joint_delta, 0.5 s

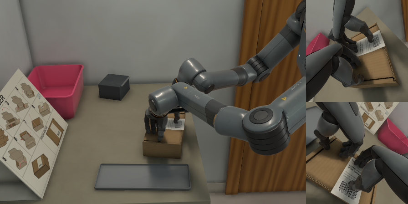R joints 31 11 -45 93 5 -83 50, 573 13 863, -7 -1 -100, 99 8 -8, 49, tips 17 13 124, 26 77 125, 6 80 124, -16 81 121. L joints 48 53 -60 98 78 -47 -20, 589 99 861, 4 1 -100, -40 91 0, 27, tips 17 -25 124, 26 -69 125, 6 -69 125, -15 -69 121. Torso joints 674. Base. Camera 393 1103 1577, 18 -85 -50, -98 -19 -3

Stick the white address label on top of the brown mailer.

R513500503485510504499507t500500500i501510500m500504500r500500500 L502500495495504489492499t500500499i500503500m500500500r500500500
